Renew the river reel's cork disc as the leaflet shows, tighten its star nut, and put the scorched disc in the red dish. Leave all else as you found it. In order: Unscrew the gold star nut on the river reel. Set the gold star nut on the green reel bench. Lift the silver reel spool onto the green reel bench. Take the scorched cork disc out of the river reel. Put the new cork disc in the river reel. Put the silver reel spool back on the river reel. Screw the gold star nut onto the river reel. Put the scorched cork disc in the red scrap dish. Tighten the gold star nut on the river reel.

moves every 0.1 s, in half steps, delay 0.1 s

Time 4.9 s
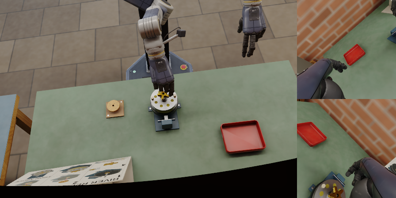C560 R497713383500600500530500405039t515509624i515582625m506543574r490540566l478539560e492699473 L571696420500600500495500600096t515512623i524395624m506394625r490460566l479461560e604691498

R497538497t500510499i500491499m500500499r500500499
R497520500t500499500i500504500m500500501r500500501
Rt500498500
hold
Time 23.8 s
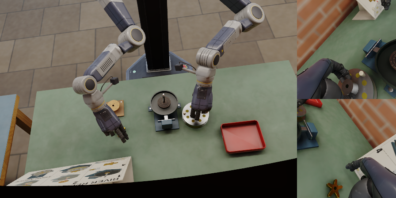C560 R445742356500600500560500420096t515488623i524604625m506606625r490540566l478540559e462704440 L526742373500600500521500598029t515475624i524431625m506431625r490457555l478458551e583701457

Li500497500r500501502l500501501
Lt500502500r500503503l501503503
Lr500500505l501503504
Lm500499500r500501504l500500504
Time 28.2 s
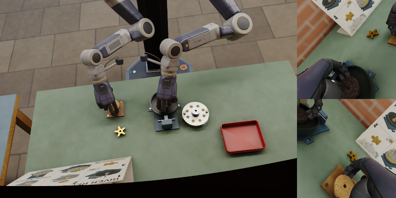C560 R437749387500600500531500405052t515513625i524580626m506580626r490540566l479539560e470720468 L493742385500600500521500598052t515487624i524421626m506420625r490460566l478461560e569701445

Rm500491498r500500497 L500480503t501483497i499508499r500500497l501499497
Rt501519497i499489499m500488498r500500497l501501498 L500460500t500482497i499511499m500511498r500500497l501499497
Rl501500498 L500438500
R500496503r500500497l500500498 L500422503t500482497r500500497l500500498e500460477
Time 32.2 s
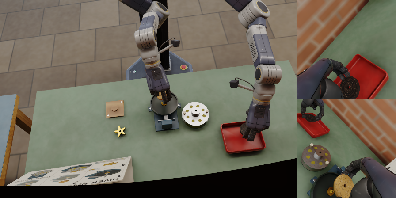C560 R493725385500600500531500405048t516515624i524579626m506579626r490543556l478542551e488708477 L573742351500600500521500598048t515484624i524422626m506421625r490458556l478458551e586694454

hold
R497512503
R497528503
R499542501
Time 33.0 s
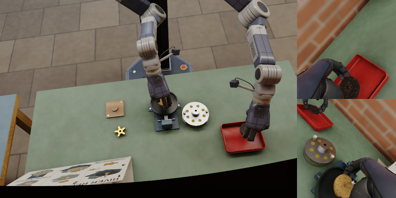C560 R493738385500600500531500405048t516515624i524579626m506579626r490543556l478542551e484713481 L573741351500600500521500598048t515484624i524422626m506421625r490458556l478458551e585694454

R497524503
R499510501
Rt499520496m500490497
hold
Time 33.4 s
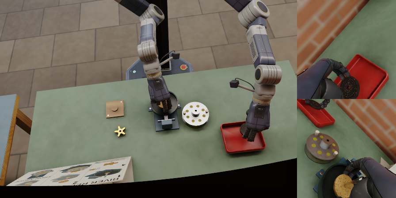C560 R493743385500600500531500405048t516515624i524579626m506579626r490543556l478542551e482716482 L573742351500600500521500598048t515484624i524422626m506421625r490458556l478458551e585694454

hold
Rt500510499i500495500m500495499
Rt501500500i499500500m500499500
Rt501498500i500502500m500501500
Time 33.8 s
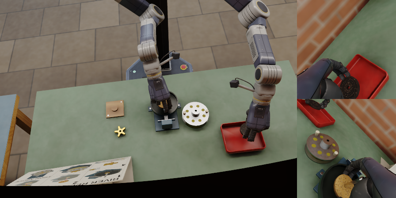C560 R493743385500600500531500405049t514515624i524579626m506579625r490543556l478542551e482716482 L573742351500600500521500598048t515484624i524422626m506421625r490458556l478458551e585694454

Rt501497500i500503500m500503500
Rt500497500i500504500m500504500
Rt500497500i500504500m500504500
Ri500502500m500502500r500499502l500499501
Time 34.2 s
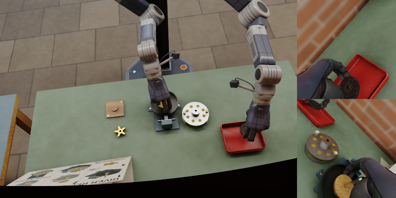C560 R493743385500600500531500405056t515512624i524582626m506583626r490543556l478542551e482716482 L573742351500600500521500598048t515484624i524422626m506421625r490458556l478458551e585694454

Rr500497503l500498505
R499488501r500499505l500499504
R499470501r500499503l501498504
R497446503r500501505l501499504
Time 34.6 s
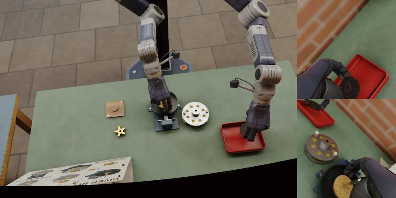C560 R493741385500600500531500405059t515510624i524584626m506584625r490541560l478540555e482715482 L573742351500600500521500598048t515484624i524422626m506421625r490458556l478458551e585694454

R497422503r500499505l501499504
R507412499t500505500i500496500m500495500r500499505l500500504e534454472
R523418492e535446470 Le501492496
R548448483i500495500m500495500
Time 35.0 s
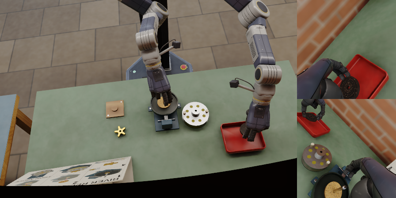C560 R495725384500600499531499405055t515512624i524582626m506582626r490540565l479539559e487709478 L573742351500600500521500598048t515484624i524422626m506421625r490458556l478458551e585694454

R574488472t500504500i500495500m500496500
R589518468t500504499i500498499m500497499l501500499
R592532465t500502500i500498500m500498500l501500500
R585538469t500504499i500497499m500497499l500500499
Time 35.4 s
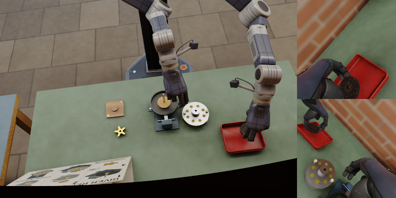C560 R511723378500600500531500405045t515517624i524577625m506577625r490540566l479539560e491702473 L573742351500600500521500598048t515484624i524422626m506421625r490458556l478458551e586693454

R569544476t500510499i499493499m500494499r500500497l500500498e501486479
R548544483t499500500i500499500m500501500r499500500l500501500
R524542493i500502501m500502501r500500501l500500501
R508532500t500494501
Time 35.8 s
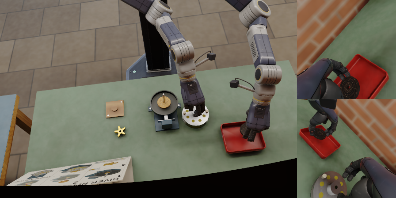C560 R525733372499600500531500405037t515522624i523573625m506574625r490540565l479539559e491699469 L573742351500600500521500598048t515484624i524422626m506421625r490458556l478458551e586693454

Ri500502500
R499502501
hold
hold
R497512503
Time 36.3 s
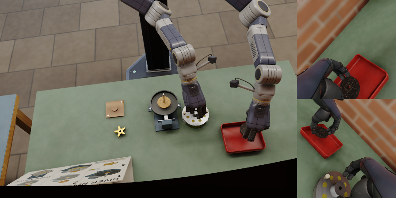C560 R526736372500600500531500405044t515517624i524576625m506576626r490540566l478539560e490700469 L573742351500600500521500598048t515484624i524422626m506421625r490458556l478458551e586693454

R496528504
R496532504
R497528503
R497516503
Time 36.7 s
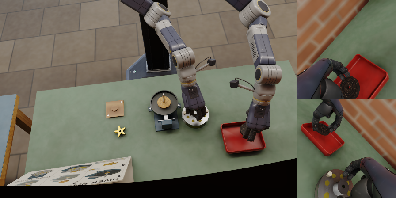C560 R525741373500600500531500405044t515517624i524576625m506576626r490540566l478539560e489702469 L573742351500600500521500598048t515484624i524422626m506421625r490458556l478458551e586693454

hold
hold
Rt500505500i500496500m500495500
Rt500513500i500488500m500487500
hold
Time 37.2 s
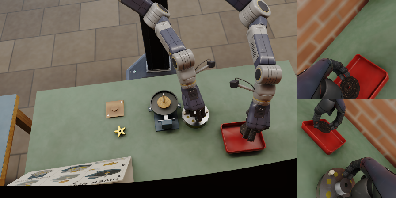C560 R525743373500600500531500405043t515518624i524576625m506575626r490540566l478539560e488703469 L573742351500600500521500598048t515484624i524422626m506421625r490458556l478458551e586693454

Rt500502500i500499500m500499500
Rt500506498i499499499m500498498r500500498l501500499
Rt501514496i499496498m500495497r500500497l501500497
R499496501t501518495i499492498m500491497
R499478501r500500497l501500497
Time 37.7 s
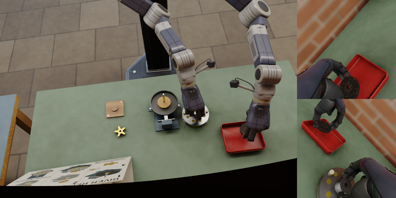C560 R525743373500600500531500405027t515527624i523569625m506568625r490540565l479539559e488703470 L573742351500600500521500598048t515484624i524422626m506421625r490458556l478458551e586693454

R499456501t501516495i499491498m499491497r500500497l501500497 Lt499481497i499509499r500499500
R499432504t501517495m499491497 L497496503
R496414504i499491498r500500497l500500498e520460492
R489402506r500500497l500500498e523454492
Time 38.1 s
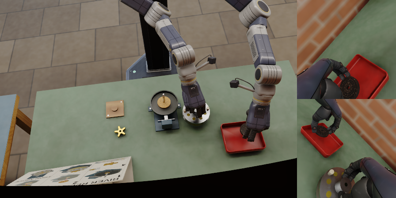C560 R525735373500600500531500405025t515528624i524568625m506567625r490540561l480539555e490701469 L573742351500600500521500598048t514484624i524422626m506421625r490457556l478458551e586693454

R476402510e518460493
R448418521r500501497l500501498 Lt502481497
R422438530
R407462537
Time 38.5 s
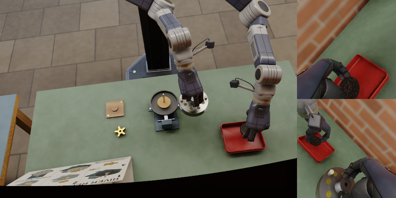C560 R520715375500600499531499405025t515528624i524568625m506567625r491540558l479539553e494694469 L573742351500600500521500598048t514484624i524422626m506421625r490457556l478458551e586693454

R404480539e497516514
R407492537r499501499l500501499e496516510
R419500532
R448512521
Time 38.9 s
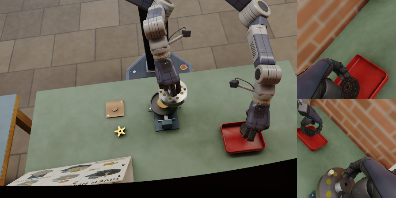C560 R500710382501600499531499405025t515528624i524568625m506567625r490541557l479540552e493697473 L573741351500600500521500598048t514484624i524422626m506421625r490457556l478458551e586693454

R476520510
R492514503r500502499l500501500
hold
hold
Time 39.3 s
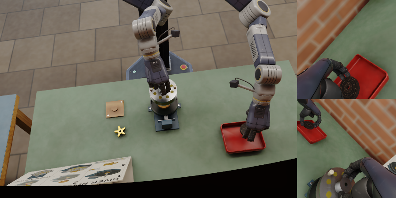C560 R493713385500600500531499405025t515528624i524568625m506567625r490542556l478541551e492701474 L573741351500600500521500598048t514484624i524422626m506421625r490457556l478458551e586693454

R497498503 Lt503481497
hold
hold
R497498503499500499500
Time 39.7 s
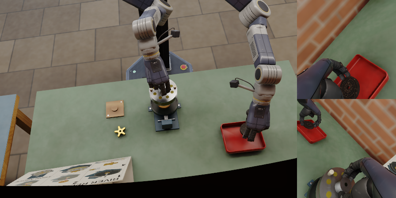C560 R493713385500600500531500405025t515528624i524568625m506567625r490543556l478542551e492701474 L573741351500600500521500598048t516485625i524422626m506421625r490457556l478458551e586693454

R497498506496500499500
R497500506
R497502503 Lt500480496
R499504501
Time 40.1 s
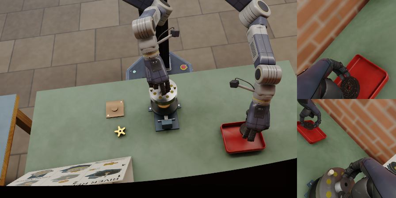C560 R493713385501600498531498405025t515528624i524568625m506567625r490543556l478542551e491702475 L573741351500600500521500598048t516485625i524422626m506421625r490457556l478458551e586693454

R499506501
hold
R497500503
hold
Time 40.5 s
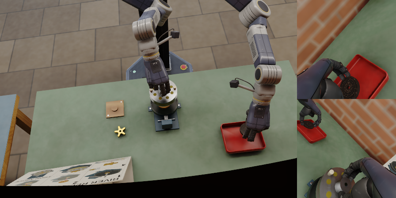C560 R493715385501600498531498405025t515528624i524568625m506567625r490543556l478542551e491703476 L573742351500600500521500598048t515484624i524422626m506421625r490457556l478458551e586693454

hold
R499516501i498490497
R499536501
R497552503
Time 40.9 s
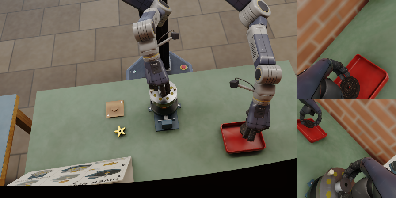C560 R493718385500600498531498405025t515528624i523568625m506567625r490543556l478542551e490704476 L573741351500600500521500598048t515484624i524422626m506421625r490457556l478458551e586693454

R497558503e484526518
R499548501e487520516
R497532503e492514508
R497514503
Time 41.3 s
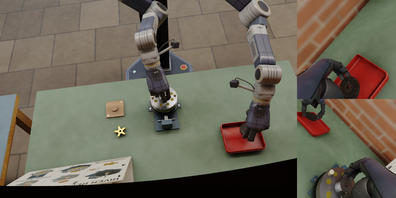C560 R493729385501600498531498405025t515528624i523568625m505566625r490543556l478542551e487709480 L573741351500600500521500598048t515484624i524422626m506421625r490457556l478458551e586693454

hold
hold
R497498503
Rt501512497i499493498m501494498
Rt500504499i500497499m500498499
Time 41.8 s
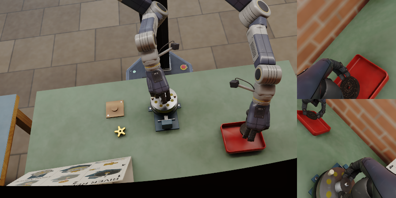C560 R493730385501600498531498405025t515528624i523568625m505567625r490543556l478542551e486711481 L573741351500600500521500598048t515484624i524422626m506421625r490457556l478458551e586693454

Rt500499500i500501500m500501500
Rt500498500i500502500m499502500
Rt500497500i500503500m500503500
Rt500496500i500504500m500503500
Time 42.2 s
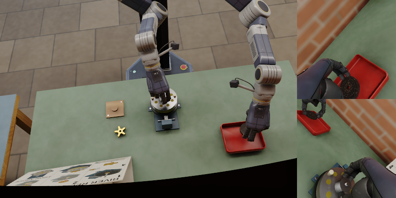C560 R493730385501600498531498405029t515526624i523570625m505569625r490543556l478542551e486711481 L573741351500600500521500598048t515484624i524422626m506421625r490457556l478458551e586693454

Rt500497500i500503500m500503500
R499500501t500497500i500501500m500503500r500498504l501498502
R499496501l500499503
R499480501t500498500m501501500r500498507l501498506
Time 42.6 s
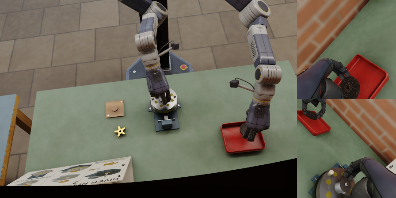C560 R493730385501600498531498405036t514522624i523573625m505572625r490542557l478541552e486711481 L573741351500600500521500598048t515484624i524422626m506421625r490457556l478458551e586693454

R496460501t500495500i500504500m501504500r500500504
R482446493500496500500t501491500i500508500m501508500r500500503l500499502
R466446483500490500500m500508500r500500502l500500502
R445476470500480500500r500500502
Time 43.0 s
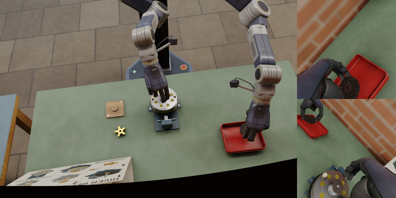C560 R490721384500600498533498406047t515516624i523578625m506578625r490541563l478539557e488707477 L573741351500600500521500598048t515484624i524422626m506421625r490457556l478458551e586693454

R427512460500470500500r500500502e477488429
R415532455501464501500r500500502l500500501e465492422
R412538452500464500500e455494418 Lt499481496
R411540450500466500500r500499501l501500501
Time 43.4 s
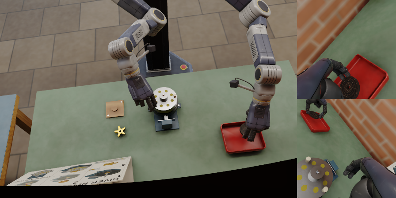C560 R475724374500600499553499416054t515513624i523581625m506581625r490541565l478539559e484704463 L573741351500600500521500598048t515484624i524422626m506421625r490457556l478458551e586693454

R412540452500466500500
R412540452500466500500
R414544453500468500500
R427550460500472500500e427486440
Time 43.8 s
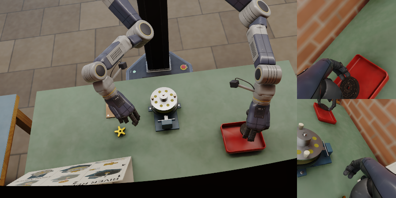C560 R456733363500600500573500432054t515512624i523581625m506581625r490540566l479539559e470703445 L573741351500600500521500598048t514484624i524422626m506421625r490457556l478458551e586693454

R442556470500476500500e438490457 Lt502481497m500511497
R466552483e459500479
R486540494499496501500
R496522501
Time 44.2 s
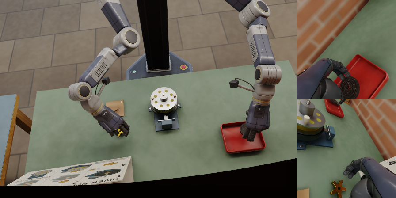C560 R446745357500600501582500443054t515512624i523581625m506581625r490540566l479539559e457701436 L573741351500600500521500598048t515485624i524422626m506421625r490457556l478458551e586693454

hold
hold
hold
R499510501
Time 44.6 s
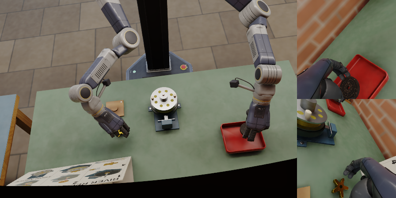C560 R446747357500600500582500443054t515512624i523581625m506581625r490540566l479539559e457702436 L573741351500600500521500598048t515485624i524422626m506421625r490457556l478458551e586693454

R499520501
R499524504
R499520504
R499510501499500499500
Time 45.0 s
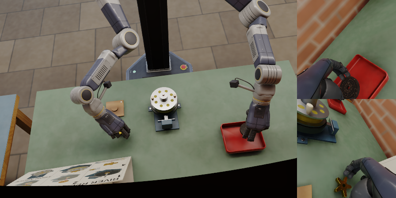C560 R446751357500600500582501443054t515512624i523581625m506581625r490540566l479539559e456704437 L573741351500600500521500598048t515485624i524422626m506421625r490457556l478458551e586693454

R499502501
hold
Rt500505501i500496501m500496500
Rt500513501i500488501m500488500
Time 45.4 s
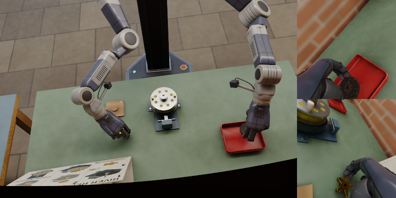C560 R446752357500600500582500443054t515512624i523581625m506581625r490540566l479539559e456704437 L573741351500600500521500598048t515485624i524422626m506421625r490457556l478458551e586693454

Ri500488500m500488500
Rt500511500i500487500m500488500
Rt500512500i500487500m500487500
Rt500503498i500498499m500499499
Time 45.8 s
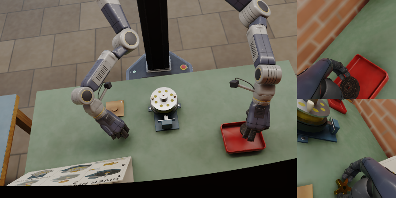C560 R446752357500600500582500443030t515524625i524568626m506569626r490540566l479539559e456704437 L573741351500600500521500598048t515485624i524422626m506421625r490457556l478458551e586693454

Rt500511496i499499498m500497497r500501498l500500498
Rt501516494i498496497m500496496r500500497
R499496501t501516495i498493497m500494497l500500497
R499482501t501514496i499491498m500493498r500500497
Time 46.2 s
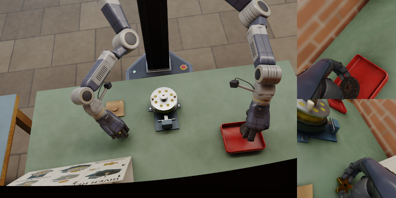C560 R446752357500600500582500443020t515531623i524567625m506566624r490540564l479540558e456704437 L573741351500600500521500598048t515485624i524422626m506421625r490457556l478458551e586693454

R497462503t501511497i499492498m501494498r500500497l501500498
R500440503m501494499l501501498
R504424504t501512497i498492498r500500497l501501498
R521418516m500493498l500500498e525472494
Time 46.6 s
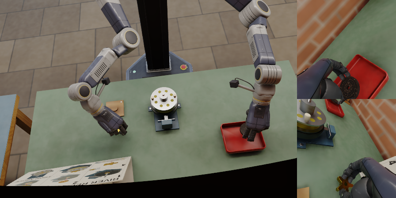C560 R446743357500600500582500443017t515533622i524565625m506565624r490540561l479540555e457702436 L573741351500600500521500598048t515485624i524422626m506421625r490457556l478458551e586693454

R538422527e540476506
R555434538t502514496i498491498m500493498r500501497l500500498e547488518
R568450545501498499500e549498530
R575462550e551502537
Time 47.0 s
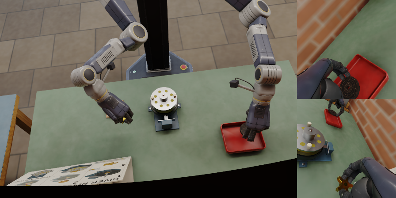C560 R455727363500600499582499443017t515533623i524564625m506564624r490541558l479540553e465698438 L573741351500600500521500598048t515485624i524422626m506421625r490457556l478458551e586693454

R578470550501496501500r499501499l500501499e549504541
R579476551e545506545 Lt502480497
R579480551e542506548
R579480551501498499500r500502499l500501499e540506548
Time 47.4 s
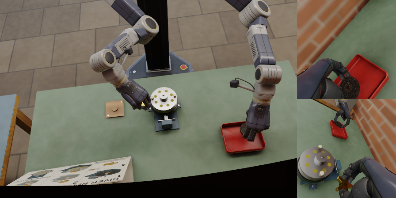C560 R473721374499600500583500445017t515533623i524564625m506564624r490542557l478541552e476700448 L573741351500600500521500598048t515485624i524422626m506421625r490457556l478458551e586693454

R576482551501496499500e535504547
R568490545e528506545
R557500537500498500500e520508540
R531512523e510510527
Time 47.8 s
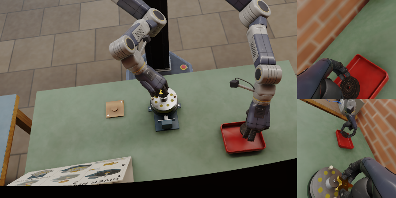C560 R489718384500600500584500446017t515533623i524564625m506564624r490543556l478542551e484701459 L573741351500600500521500598048t516485624i524422626m506421625r490457556l478458551e586693454

R510518510
R500512503
hold
hold
